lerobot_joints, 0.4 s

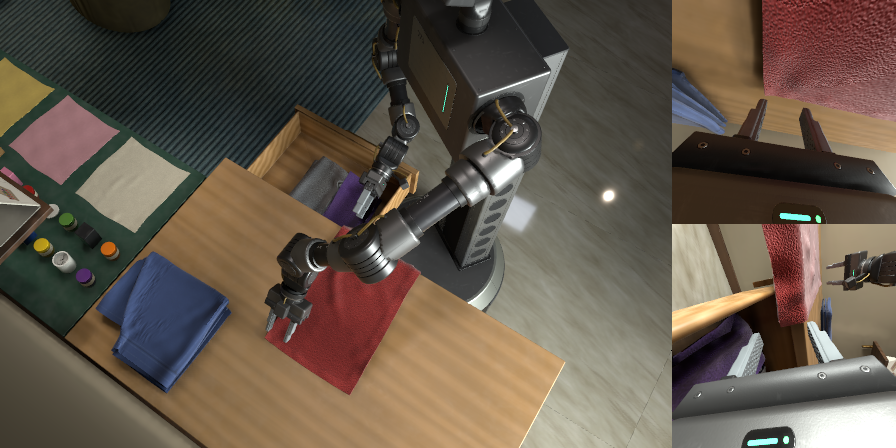R joints -3 20 -80 87 41 -2 104, 308 1 789, 76 56 -32, 24 21 95, 63. L joints 75 14 -127 65 -49 -36 3, 654 279 848, 50 36 -79, -58 82 0, 46. Torso joints 877. Base. Camera 667 834 2482, -15 -43 -89, -93 37 -3
{"right_j1.pos": -3.0, "right_j2.pos": 19.7, "right_j3.pos": -80.1, "right_j4.pos": 87.3, "right_j5.pos": 41.4, "right_j6.pos": -2.2, "right_j7.pos": 104.3, "right_grip.pos": 57, "left_j1.pos": 74.6, "left_j2.pos": 13.7, "left_j3.pos": -126.5, "left_j4.pos": 64.8, "left_j5.pos": -49.3, "left_j6.pos": -36.0, "left_j7.pos": 2.6, "left_grip.pos": 42, "t1.pos": 877.1, "forward.pos": 0.0, "left.pos": 0.0, "turn_left.pos": 0.0}

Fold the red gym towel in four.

{"right_j1.pos": -3.7, "right_j2.pos": 17.8, "right_j3.pos": -79.2, "right_j4.pos": 84.2, "right_j5.pos": 42.1, "right_j6.pos": 0.0, "right_j7.pos": 106.0, "right_grip.pos": 60, "left_j1.pos": 74.4, "left_j2.pos": 13.5, "left_j3.pos": -126.6, "left_j4.pos": 64.2, "left_j5.pos": -48.9, "left_j6.pos": -35.8, "left_j7.pos": 2.3, "left_grip.pos": 42, "t1.pos": 877.1, "forward.pos": 0.0, "left.pos": 0.0, "turn_left.pos": 0.0}
